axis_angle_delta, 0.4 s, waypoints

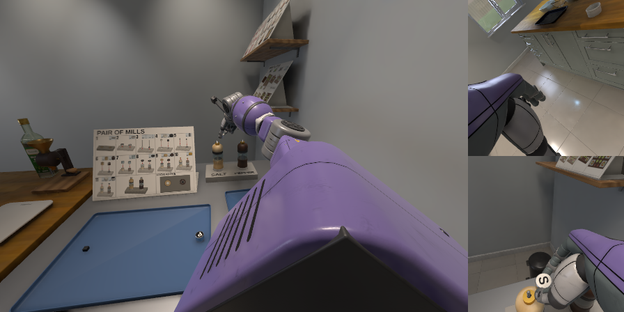R 393 -832 1121, 51 -9 -85, -17 -99 0, 9, tips 14 30 124, 15 65 125, 7 45 63, -10 43 55. L 328 498 1136, 0 0 -100, -100 0 0, 96, tips 15 12 123, 21 -106 124, 4 -106 125, -13 -107 122. Base. Head -73 24. Camera 111 -89 1354, 26 -88 -40, -96 -29 0

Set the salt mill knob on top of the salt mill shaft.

right position: 0.4 0.0 -0.2; rotation: -0.64 -0.55 0.53 0.1; gripper: 0.0; thumb: 0.1 1.3 -0.4; index: 0.2 -1.3 -0.4; middle: 0.0 0.0 0.0; ring: 0.0 -0.1 0.1
left position: 0.0 0.0 0.0
base: 0.0 0.0 0.0
